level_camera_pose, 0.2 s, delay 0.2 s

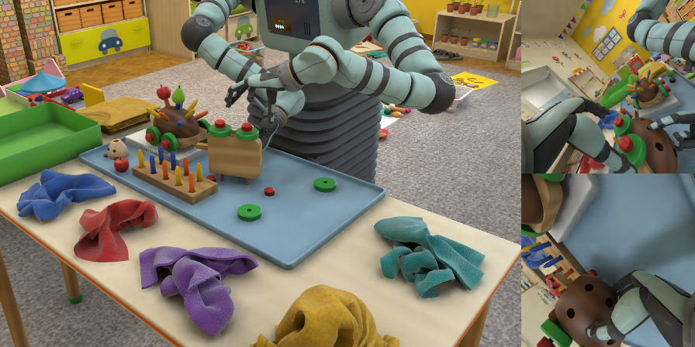R -49 529 1119, -52 -21 -83, -10 98 -18, 34, tips 13 6 104, 13 68 105, 5 38 53. L -26 418 1064, -33 93 16, 91 36 -20, 81, tips 13 10 103, 20 -87 105, 6 -88 105. Base. Camera 609, 0 47 88, 100 1 0
R488632530448479417490598482034t500500500i500500500m500500500 L494605516467593516591536480081t500500500i500500500m500500500 B500500500

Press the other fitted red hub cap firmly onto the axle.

R488632530448479417489598482019t500527495i501478497 L493606516479597510595523479060t500486501i500512500m500512500
